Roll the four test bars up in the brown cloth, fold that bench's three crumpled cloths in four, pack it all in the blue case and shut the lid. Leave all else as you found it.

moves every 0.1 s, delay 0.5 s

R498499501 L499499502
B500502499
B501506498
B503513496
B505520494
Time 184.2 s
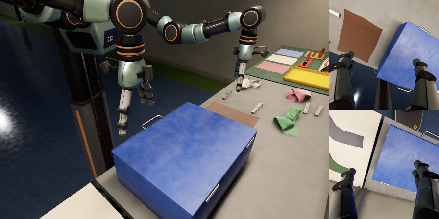C533 R482570354500600500531500595126t500425646i512574647m488574647e406489340 L575582433500600500469500405126t500575645i512426647m488426647e512544478

B506526491
B507532489
B508538488
B509544486
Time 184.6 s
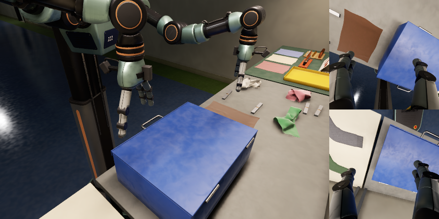C533 R482571355500600501532499595126t500425646i512574647m488574647e407489342 L576581434500600501469500405126t500575645i512426647m488426647e513544479

B511548484
B512553483
B513558481
B513561480
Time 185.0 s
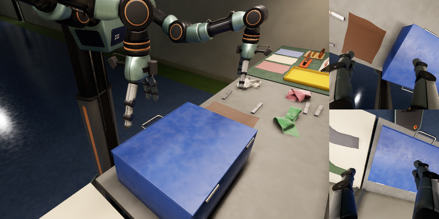C533 R485570365500600501534500594126t500425646i512574647m488574647e410489355 L582582441500600500466500406126t500575645i512426647m488426647e520544488

B515565479
B516569478
B516570477
B516572476
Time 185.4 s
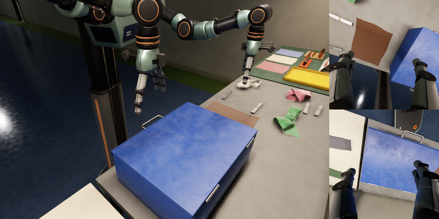C533 R491570381500600501539499592126t500425646i512574647m488574647e415489374 L591582452500600500461500408126t500575645i512426647m488426647e532544502

B517573476
B517575476
B517574476
B517573476
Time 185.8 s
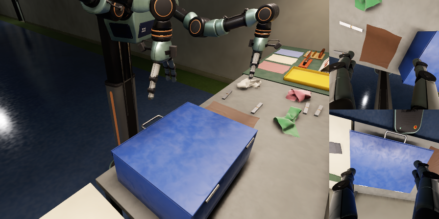C533 R499570399500600500544500590126t500425646i512574647m488574647e421489393 L603582465500600500456500410126t500575645i512426647m488426647e545544515

B516571476
B516571476
B516569477
B515564479
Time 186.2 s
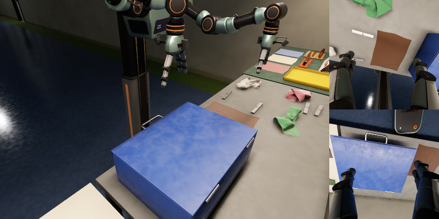C533 R511570423500600501551500586126t500425646i512574647m488574647e435489427 L620582481500600500449500414126t500575645i512426647m488426647e569544538

B514561480
B513557482
B512553483
R498499501 B510548484
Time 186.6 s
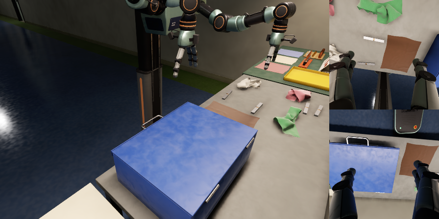C533 R523570443500600500557500582126t500425646i512574647m488574647e447489452 L636582493500600500443500418126t500575645i512426647m488426647e588544553

B509543486
B508538488
B507532489
B505526491
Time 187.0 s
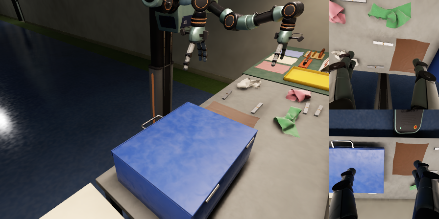C533 R535570459500600500561500579126t500425646i512574647m488574647e459490472 L650582502500600500439500421126t500575645i512426647m488426647e605544565

B504519494
B503513496
hold
hold
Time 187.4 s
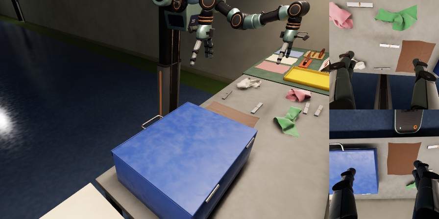C533 R543570470500600500564500577126t500425646i512574647m488574647e467489485 L659582508500600500436500423126t500575645i512426647m488426647e617544573

hold
hold
hold
hold
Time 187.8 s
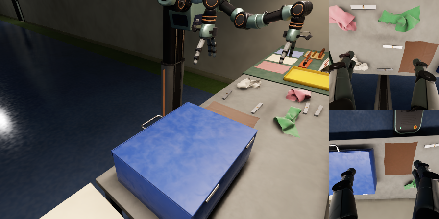C533 R546570473500600500565500576126t500425646i512574647m488574647e471489490 L663582510500600500435500424126t500575645i512426647m488426647e621544575

hold
hold
hold
hold
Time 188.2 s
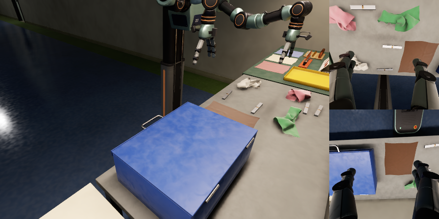C533 R545570472500600501565499576126t500425646i512574647m488574647e471489489 L662582510500600500435500424126t500575645i512426647m488426647e621544575

B500502500
B502510500
B504524499
B507539498
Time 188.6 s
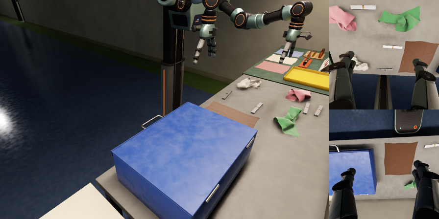C533 R545570473500600501565500576126t500425646i512574647m488574647e471489490 L662582510500600500435500424126t500575645i512426647m488426647e621544575

B509550498
B510557499
B510559499
B509556498
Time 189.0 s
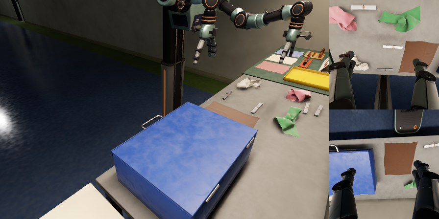C533 R547571474501600501565499576126t500425646i512574647m488574647e474488492 L664581511501600501435501424126t500575645i512426647m488426647e625544578

B508548498
B506536499
B504521500
hold
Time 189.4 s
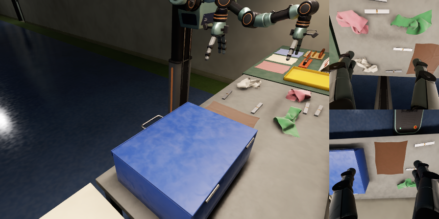C533 R567570491500600500566500575126t500425646i512574647m488574647e492488507 L684582528500600500434500424126t500575645i512426647m488426647e643544592

hold
hold
hold
hold
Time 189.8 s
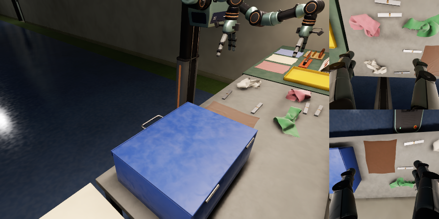C533 R579570501500600500566500575126t500425646i512574647m488574647e503489518 L696582538499600500434500425126t500575645i512426647m488426647e655544602

hold
hold
hold
hold
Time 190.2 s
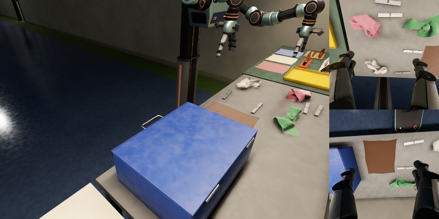C533 R577571499500600501566499575126t500425646i512574647m488574647e503489518 L694582536500600501434501425126t500575645i512426647m488426647e655544602

hold
hold
hold
R501500504500500499500
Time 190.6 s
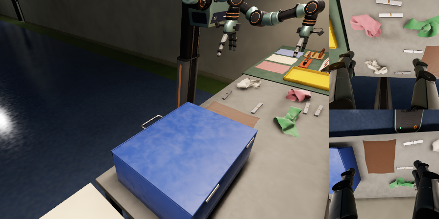C533 R578570501500600500566500575126t500425646i512574647m488574647e504489518 L696582537500600500434500425126t500575645i512426647m488426647e655544602

R502501504501500498500
R503503505503499497500
R505505505504499496500
R506506506504499495500
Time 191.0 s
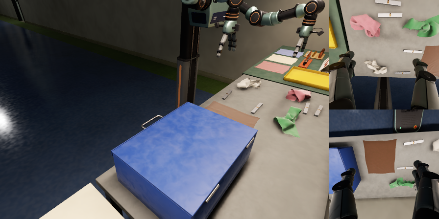C533 R578570500500600501566500575126t500425646i512574647m488574647e503489518 L695582536500600500434500425126t500575645i512426647m488426647e655544602

R508507508505499494500
R510508509506500493500
R512509510507500491500
R513509510507500490500
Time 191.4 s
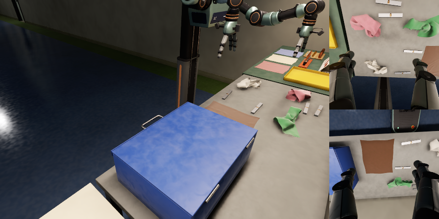C533 R580572502504600504565494576126t500425646i512574647m488574647e503491517 L695582537500600500434500425126t500575645i512426647m488426647e655544602

R514509510507500489500
R515510511508500488500
R517510511508500487500
R518510511508502486500
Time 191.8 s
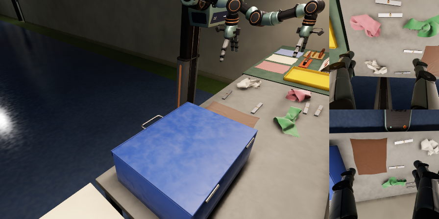C533 R584576505514598513563481575126t500425646i512574647m488574647e502497516 L695582537500600500434500425126t500575645i512426647m488426647e655544602

R519509510509503485500e493528501
R519509510509503484500e493530504
R518508507508504484500e493530505
R519509507509506483500
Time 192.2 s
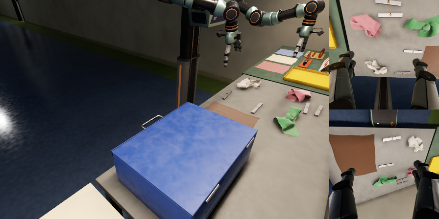C533 R592580509530592524559462572126t500425646i512574647m488574647e500506515 L695582536500600500434500425126t500575645i512426647m488426647e655544602

R518509504508508482500
R517509502508510482500
R515509499507511483500
R514510497507513483500
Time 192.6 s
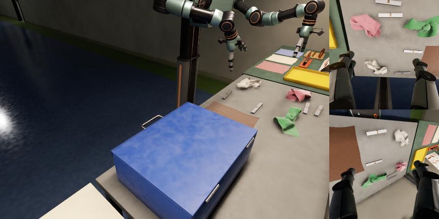C533 R601584512551579533551441563126t500425646i512574647m488574647e497518516 L695582537500600500434500425126t500575645i512426647m488426647e655544602

R510512494506515484500
R508516491506517485500
R504519489506518486500
R500522488506520488500
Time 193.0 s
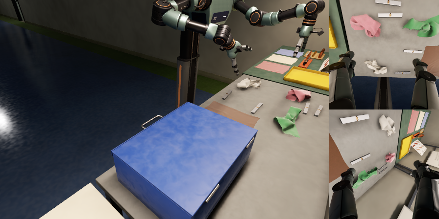C533 R609588512574559533541422548126t500425646i512574647m488574647e494533521 L695582537500600500434500425126t500575645i512426647m488426647e655544602

R496525487506522490500
R495523486506524490500
R498516485506525490500
R505502483506526488500
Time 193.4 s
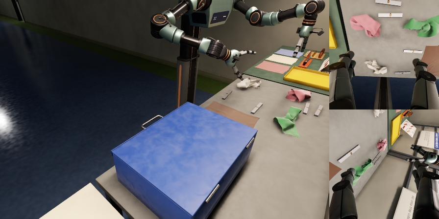C533 R613594507590538518531411532126t500425646i512574647m488574647e492550530 L695582537500600500434500425126t500575645i512426647m488426647e655544602

R513485480508528485500
R519470478511529482500
R520463480513526482500
R519464483516524483500
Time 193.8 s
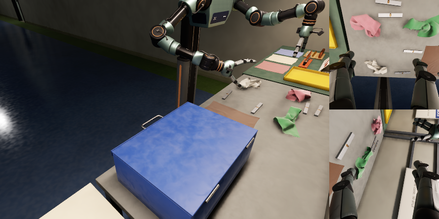C533 R612604500597524489525404513126t500425646i512574647m488574647e491564545 L695582537500600500434500425126t500575645i512426647m488426647e655544602

R519469489519521485500
R521474498522516486500
R524476506525512487500
R527478513527507488500
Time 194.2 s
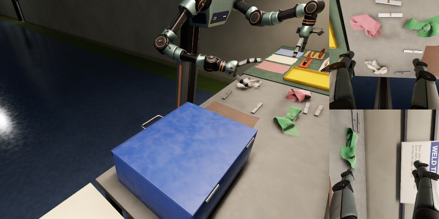C533 R619594490588506454502400492126t500425646i512574647m488574647e500579557 L695582537500600500434500425126t500575645i512426647m488426647e655544602

R526479515528504489500
R521480512528505490500
R514483508528507491500
R507486504528510490500
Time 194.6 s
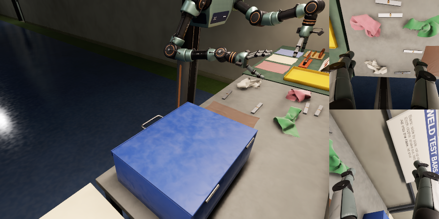C533 R628583487575507435477410463126t500425646i512574647m488574647e518591568 L695582537500600500434500425126t500575645i512426647m488426647e655544602

R502487502528512490500
R498488502527514491500
R496489503527516492500
R495493505526516494500
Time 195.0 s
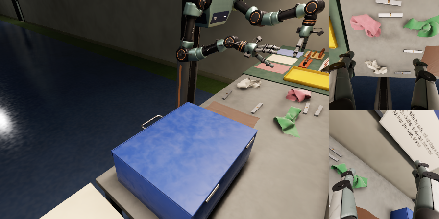C533 R637575492572523435461436434126t500425646i512574647m488574647e537596573 L695582537500600500434500425126t500575645i512426647m488426647e655544602

R497501507523513499500
R501515507518506510500
R506529506510495522500
R508535504504485527500
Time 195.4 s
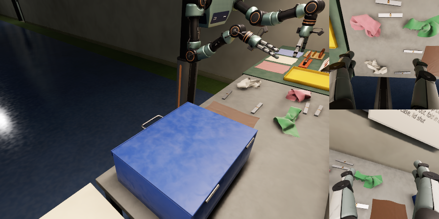C533 R637571492564540434440472425126t500425646i512574647m488574647e551596571 L695582537500600500434500425126t500575645i512426647m488426647e655544602

R508536504501480527500
R506532504499479524500
R505530505499479522500
R504527506500479520500
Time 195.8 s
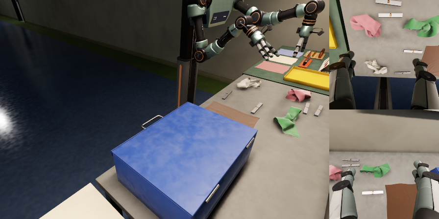C533 R637577494551563442436483425126t500425646i512574647m488574647e564594569 L695582537500600500434500425126t500575645i512426647m488426647e655544602

R503525506501479518500
R502524506502479517500
R501522507502480515500
R500520507502480514500
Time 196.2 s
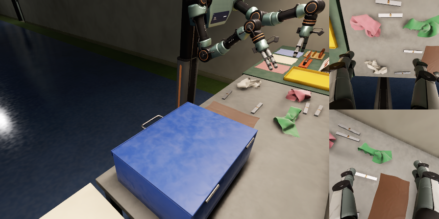C533 R640593496540580455471465411126t500425646i512574647m488574647e569592566 L695582537500600500434500425126t500575645i512426647m488426647e655544602

R500518508502481513500
R499517508503482512500
R499515508503483511500
R499513507503484510500
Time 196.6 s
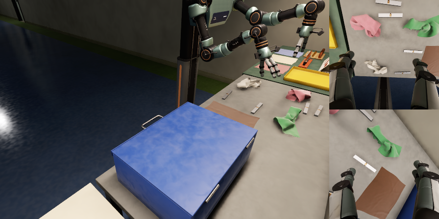C533 R641604498530590468508464407126t500425646i512574647m488574647e572590564 L695582537500600500434500425126t500575645i512426647m488426647e655544602

R499512507503485508500
R498510507503486507500
R497510506503486507500
R498508506503488506500
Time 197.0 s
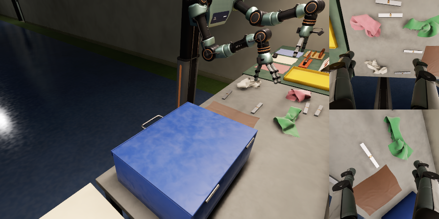C533 R640611502521595478539472412126t500425646i512574647m488574647e574589562 L695582537500600500434500425126t500575645i512426647m488426647e655544602

R498507506503489505500
R499505505503491504500
R498504504502492503500
R498503504502494503500
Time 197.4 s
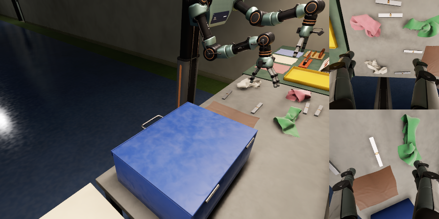C533 R640617504514598486559481422126t500425646i512574647m488574647e576588561 L695582537500600500434500425126t500575645i512426647m488426647e655544602

R498503504502495502500
R499501503501496502500
R499501502
R500500502500499500500
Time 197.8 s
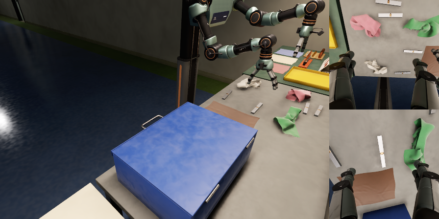C533 R639620506509599492571488430126t500425646i512574647m488574647e577587560 L695582537500600500434500425126t500575645i512426647m488426647e655545602

hold
hold
hold
hold
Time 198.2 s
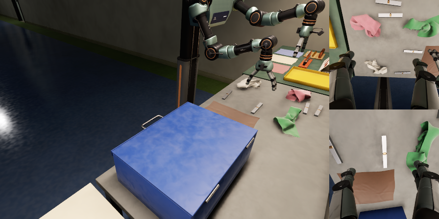C533 R639621507506600494575491434126t500425646i512574647m488574647e578587560 L695582537500600500434500425126t500575645i512426647m488426647e655545602

R499498501
R499498502
R499498502
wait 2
Rt500501500i500499500m500499500
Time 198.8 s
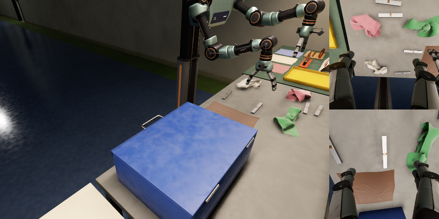C533 R639621507507600494575491434126t500425646i512574647m488574647e577587560 L695582537500600500434500425126t500575645i512426647m488426647e655544602

R500502501t500509500i500491500m500491500 L500499503
R501505501500500501500t500512500i500488500m500488500 L500499504499500499500
R500504501t500511500i500489500m500489500 L500499504
R500500501500500500500t500508499i500490499m500490499
Rt500507500i500489500m500489500
Rt500506500i500489500m500489500
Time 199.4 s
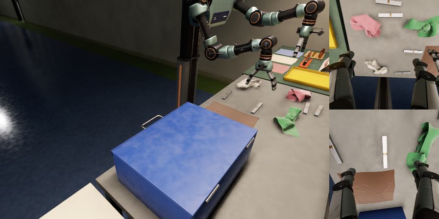C533 R639621507507600494575491434126t500426646i512573647m488573647e577587560 L695582537500600500434500425126t500575645i512426647m488426647e655545602

Rt500506500i500488500m500488500
Rt500507500i500489500m500489500
Rt500508500i500489500m500489500 L499499503
Rt500508500i500488500m500488500 L499498504
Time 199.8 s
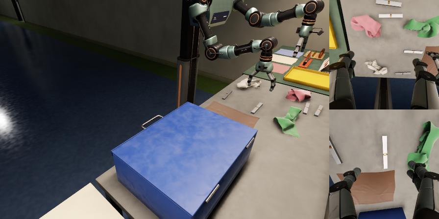C533 R639622507506600495575492434101t500439646i512558647m488558647e578587560 L696582537501600499434500425126t500575645i512426647m488426647e654546602

Rt500509500i500488500m500488500
Rt500509500i500488500m500488500
Rt500509500i500489500m500489500
Rt500510500i500495500m500495500
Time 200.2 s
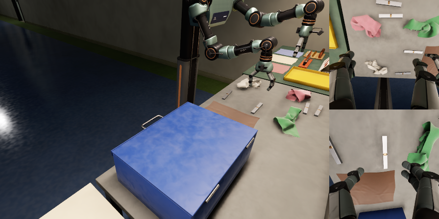C533 R639622507506600495575492434080t500447646i512544647m488544647e578587560 L696582537501600500434500425126t500575645i512426647m488426647e654546602

Rt500512500i500496500m500496500
Rt500512500i500498500m500498500
Rt500503499i500495499m500495499
Rt500511496i500489497m500489497
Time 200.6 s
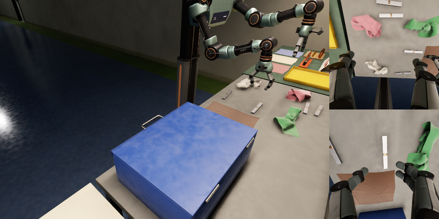C533 R639622507506600495575492434057t500457646i512531647m488531647e578587560 L696581538501600499434500425126t500575645i512426647m488426647e654547603

R500500501t500504499i500498499m500498499 L500499503
R500505501t500510498i500496499m500496499 L507499510499500499500
R501510501501500501500t500498502i500506502m500506502 L515499519497500497500
R502513501 L520500524496500496500
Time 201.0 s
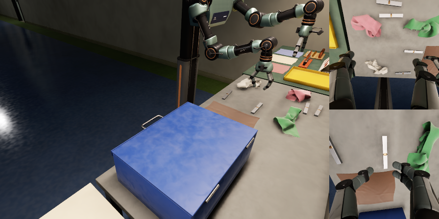C533 R639622507506600495575492434038t500470646i512526647m488526647e578587560 L696581538501600500434500425126t500575645i512426647m488426647e654547603

R502512501 L520500524497500496500
R501513501501500501500i500502500m500502500 L520499524497500496500
R501513501 L518499523496500496500
R502513500 L517500524496500495500
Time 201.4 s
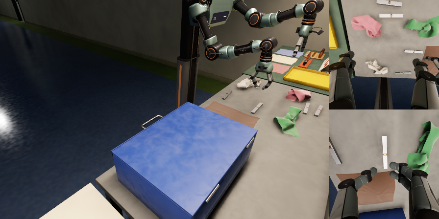C533 R639624507506600495575492434025t500478644i512520645m488520645e577587560 L698581540502600499434500425126t500575645i512426647m488426647e654550604

R502513500500500501500 L513500525495500494500
R502513501501500501500 L509500525494500493500
R501513501 L506501525494500493500
R501512500501501500500 L504501525494500492500
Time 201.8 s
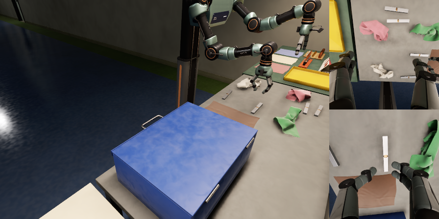C533 R640630507504600497575495434034t500474646i512525647m488525647e578587560 L706581549508599493434500425126t500575645i512426647m488426647e656558610

R501513500 L503501525493500492500
R502513500500500501500 L504501525493500492500
R502513501500500501500 L505501525493499492500
R502512501501500501500 L504502526494499492500
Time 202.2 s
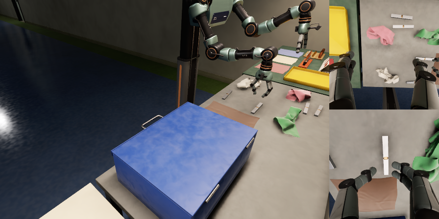C533 R641636507503600498575496434034t500474646i512525647m488525647e578586559 L712582559516597485434499425126t500575645i512426647m488426647e654568617

R501513500 L504502525494500492500
R501513500501500501500 L503501525493500492500
R501512500 L503501524493500493500
R501508501 L502500517495500495500
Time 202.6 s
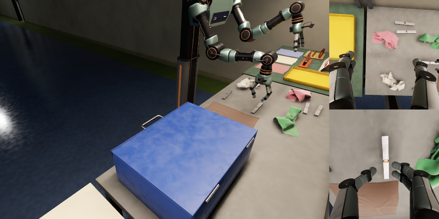C533 R642642506502600499575498434034t500474646i512525647m488525647e580585558 L714582569528593475434500425126t500575645i512426647m488426647e650578626

hold
hold
hold
hold
